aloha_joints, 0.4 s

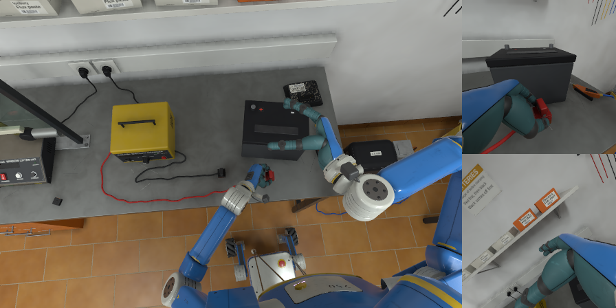R joints 92 54 -54 138 -142 85 -8, 489 49 574, 49 85 -18, 85 -52 -13, 96, tips 15 -12 123, 21 106 124, 4 106 125. L joints 9 30 -33 114 35 -50 50, 480 13 94, -7 -65 -76, -99 11 0, 11, tips 15 -32 122, 15 -72 125, 6 -45 63. Torso joints 737. Base. Camera 262 197 1116, 31 -5 -95, -16 -99 0
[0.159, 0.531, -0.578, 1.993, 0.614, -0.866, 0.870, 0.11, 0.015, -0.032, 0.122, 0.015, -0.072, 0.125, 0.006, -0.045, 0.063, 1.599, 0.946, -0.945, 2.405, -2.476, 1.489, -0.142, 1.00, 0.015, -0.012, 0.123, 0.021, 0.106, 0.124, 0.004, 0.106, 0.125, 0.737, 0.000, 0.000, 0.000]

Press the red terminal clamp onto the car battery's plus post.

[0.252, 0.565, -0.454, 2.160, 0.646, -1.105, 1.019, 0.00, 0.021, -0.075, 0.097, 0.027, -0.015, 0.089, 0.006, -0.045, 0.063, 1.599, 0.946, -0.945, 2.405, -2.476, 1.489, -0.142, 1.00, 0.015, -0.012, 0.123, 0.021, 0.106, 0.124, 0.004, 0.106, 0.125, 0.737, 0.000, 0.000, 0.000]
